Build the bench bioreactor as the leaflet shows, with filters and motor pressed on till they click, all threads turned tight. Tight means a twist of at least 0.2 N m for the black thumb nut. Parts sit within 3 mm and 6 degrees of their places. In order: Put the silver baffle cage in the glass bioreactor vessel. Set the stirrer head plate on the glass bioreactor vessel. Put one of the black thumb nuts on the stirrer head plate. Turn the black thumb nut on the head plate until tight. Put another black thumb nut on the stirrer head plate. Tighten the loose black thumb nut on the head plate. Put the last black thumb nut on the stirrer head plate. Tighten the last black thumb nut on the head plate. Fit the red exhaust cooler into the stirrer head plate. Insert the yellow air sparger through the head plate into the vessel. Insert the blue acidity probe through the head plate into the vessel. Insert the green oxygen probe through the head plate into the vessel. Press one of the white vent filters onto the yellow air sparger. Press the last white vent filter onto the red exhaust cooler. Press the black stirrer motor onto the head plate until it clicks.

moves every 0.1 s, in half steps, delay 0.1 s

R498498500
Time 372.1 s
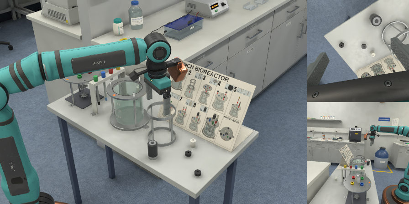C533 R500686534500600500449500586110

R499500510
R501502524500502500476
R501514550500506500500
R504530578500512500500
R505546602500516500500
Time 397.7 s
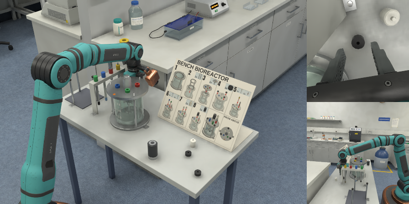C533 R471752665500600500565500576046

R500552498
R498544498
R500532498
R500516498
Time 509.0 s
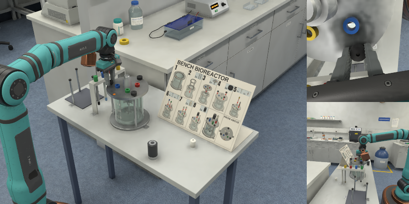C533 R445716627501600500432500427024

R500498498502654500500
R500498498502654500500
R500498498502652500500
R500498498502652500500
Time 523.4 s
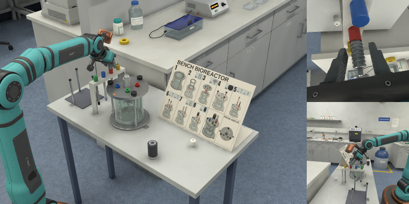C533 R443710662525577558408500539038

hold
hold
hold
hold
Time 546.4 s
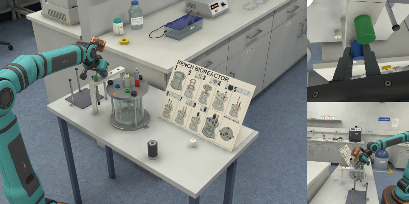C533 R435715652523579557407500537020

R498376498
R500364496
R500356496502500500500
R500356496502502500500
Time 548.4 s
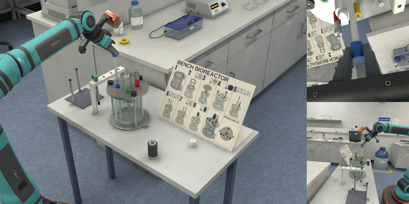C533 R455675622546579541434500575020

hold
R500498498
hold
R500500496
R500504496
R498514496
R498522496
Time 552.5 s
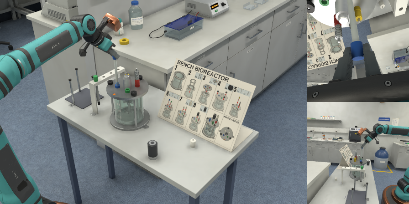C533 R455678622546579541434500575020

R498500498
R496496498
R494498499
R496500498
R498500496
R501500494
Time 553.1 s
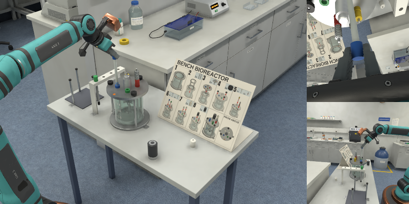C533 R455678622546579541434500575020

R503502494
R503502494
R502504496
R498506498
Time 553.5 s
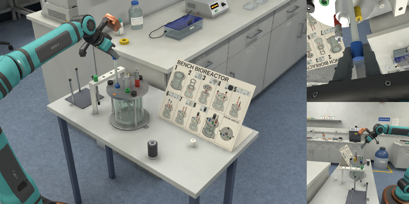C533 R455678621546578542434499575020

hold
hold
hold
R504502500
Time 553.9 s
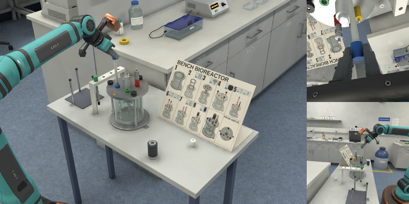C533 R455678621546578542434499575020

R506498499
R506498499
R504500500
R500500500
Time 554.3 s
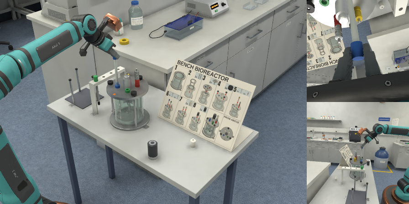C533 R456678622545579541434499575020

R498500502
R496502504
hold
R498504500
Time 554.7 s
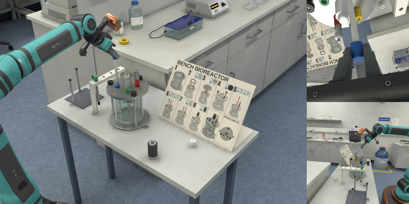C533 R455678622546579540434500575020

R502506498
hold
hold
hold
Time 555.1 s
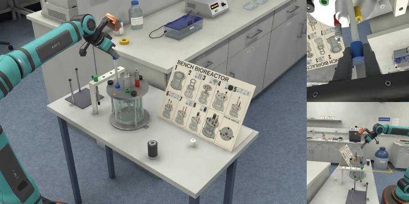C533 R456678622546579541434500575020

hold
R500500496
R499496494
R499498494
R499500494
R498500498
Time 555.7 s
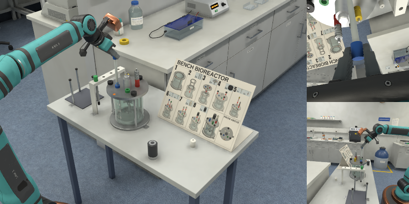C533 R456678622546579542434499575020

R496500500
R494502503
hold
R498504498
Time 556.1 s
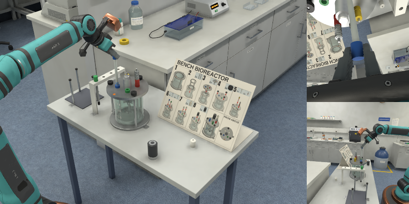C533 R455678622546578541434500575020

R500506496
R502506496
hold
hold
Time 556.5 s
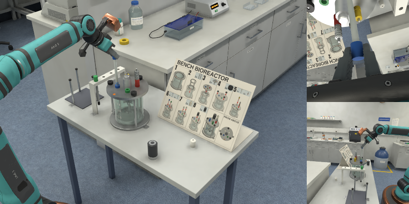C533 R455678622547578542434500575020

hold
R496500498
R494496499
R494498499
R496500498
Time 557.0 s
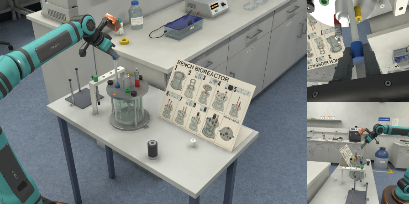C533 R455678622547578541434500575020

R500500496
R501500494
R503502492
hold
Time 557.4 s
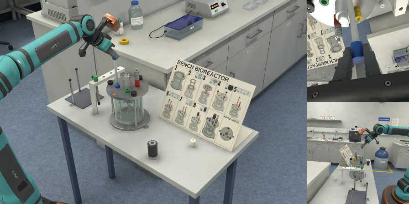C533 R455678622546578541434500575020

R500504496
R498506498
hold
hold
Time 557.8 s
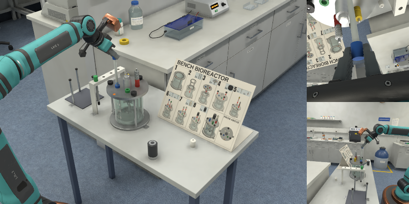C533 R455678621546578542434499575020

hold
R500500502
R500494504
hold
hold
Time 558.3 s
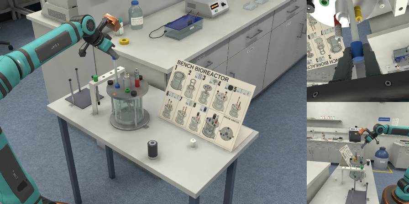C533 R455678622546579541434500575020

R498500498
R498506498
R498508498
hold
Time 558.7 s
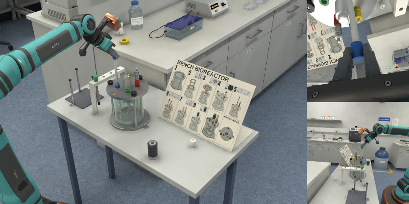C533 R455678622546579541434500575020

hold
R500506500
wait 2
R500502500
R500500502
hold
R498500502
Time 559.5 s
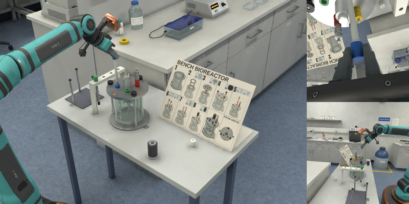C533 R455678622546579541434500575019

R496500502
hold
R498504500
R500506498
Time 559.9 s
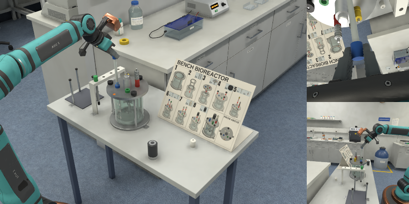C533 R455678622547579540434501575019

hold
hold
hold
hold
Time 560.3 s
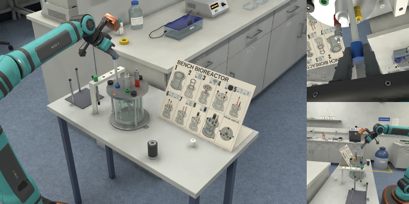C533 R455678622547578541434500575019

R500500500
R500496500
R498496502
hold
hold
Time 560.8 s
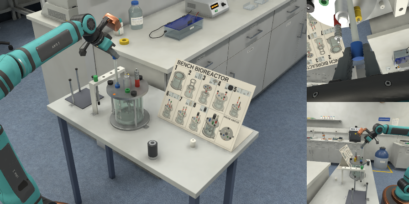C533 R455678622546579540434500575019

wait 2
R498498498
R500498496
hold
R502498496
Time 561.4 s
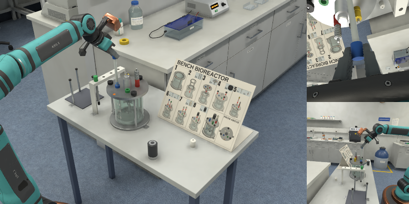C533 R455678622546579541434500575019

R502498496
R502498496
R501500494
hold
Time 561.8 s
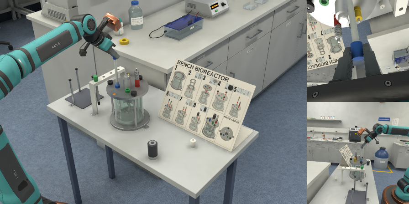C533 R456678622546579541434500575020

hold
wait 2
R500498500
R500496502
R500496504
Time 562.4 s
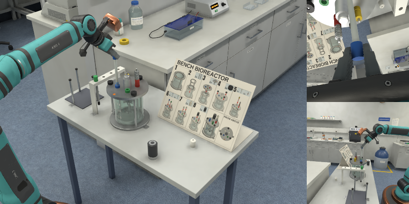C533 R456678622546579542434499575020

hold
hold
hold
R498498498
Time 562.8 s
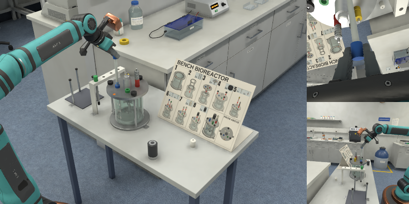C533 R456678622546579540434500575019

hold
R496498496
R496498496
R496498496
R496498496
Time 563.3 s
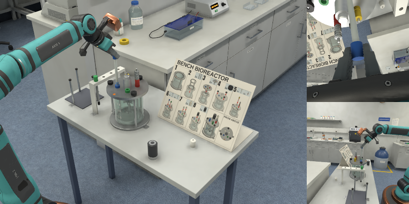C533 R455678622546579541434500575019

R495498494
hold
hold
hold
